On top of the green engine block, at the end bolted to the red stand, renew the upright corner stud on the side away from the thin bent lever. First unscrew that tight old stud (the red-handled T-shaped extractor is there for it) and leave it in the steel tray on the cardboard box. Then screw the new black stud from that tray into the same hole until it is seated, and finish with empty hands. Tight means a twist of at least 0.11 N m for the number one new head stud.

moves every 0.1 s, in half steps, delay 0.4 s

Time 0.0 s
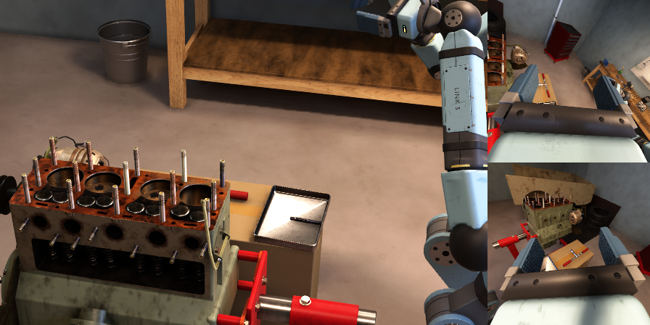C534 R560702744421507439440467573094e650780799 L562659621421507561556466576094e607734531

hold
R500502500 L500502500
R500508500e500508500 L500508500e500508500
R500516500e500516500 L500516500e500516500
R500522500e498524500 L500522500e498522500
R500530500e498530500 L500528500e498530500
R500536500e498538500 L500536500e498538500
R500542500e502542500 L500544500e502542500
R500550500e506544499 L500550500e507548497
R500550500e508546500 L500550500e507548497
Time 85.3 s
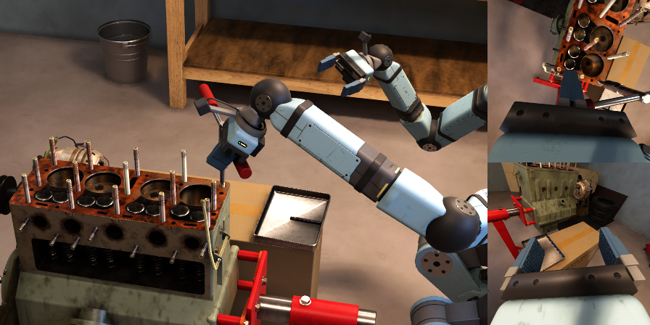C534 R560766744421507439440467573094e650844799 L493728580444583501502500600000e599732536

L557502631
L528502643e454462562
L489502645e441456583
L454502637500502500500e433462600
L419502619501502504500
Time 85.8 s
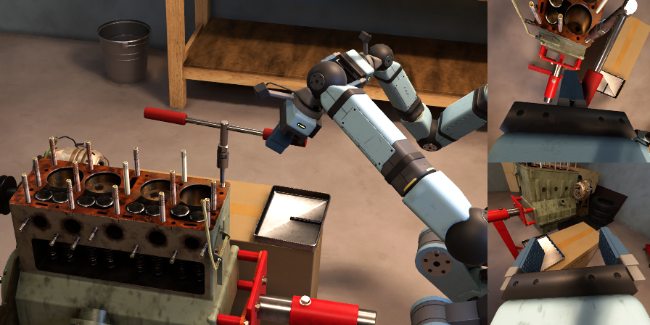C534 R560766744421507439440466573094e650844799 L519729604447585501501500600000e602730534

L393502597501500506500
L373500565500500508500
L376494534500502508500
L439462497501502506500
L508426463501500504500
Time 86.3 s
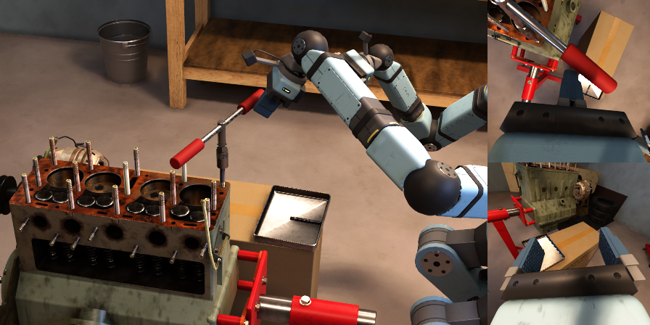C534 R560766744421507439441466573094e650844799 L504730638446584500501500600000e585721561

L529422414e536476446
L512448378e538492428
L488480358e534510428
L477494354
L471498352
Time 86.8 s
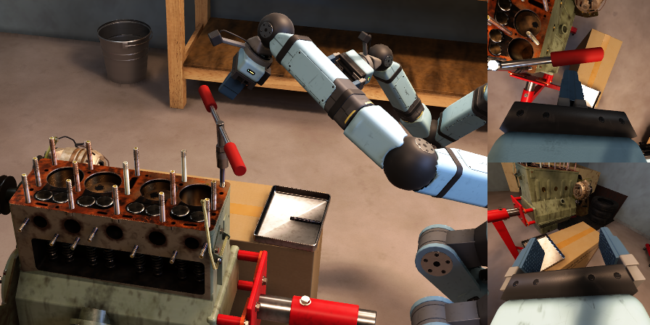C534 R560766745421507439441466573094e650844799 L492717634443582501502500600000e583718567

L464506353
L467526370
L474542396
L489554438
L509558477
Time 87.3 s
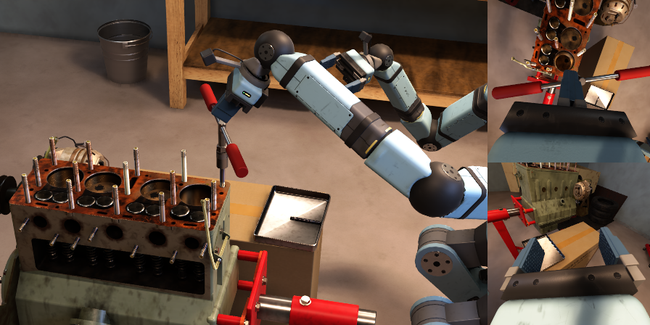C534 R560766744421507439440467573094e650844799 L486715595443582501502500600000e590723551

L544538497e533518454
L577514503501500496500e544508448
L602500520499500494500e548504451
L610500542500500492500
L601504563
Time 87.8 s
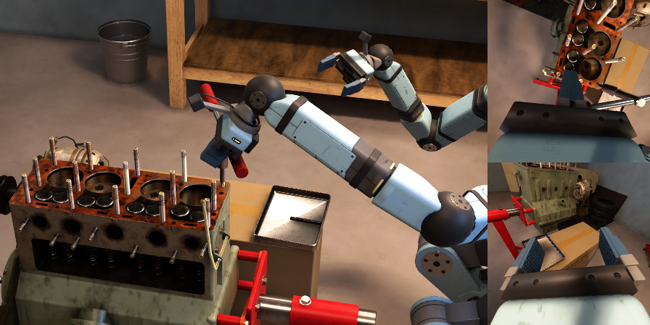C534 R560766744421507439440467573094e650844799 L487728579443582501502500600000e596731540

L587502580501500494500
L569502599
L547502613499500496500
L521502619e462466551
L496502620e453462565
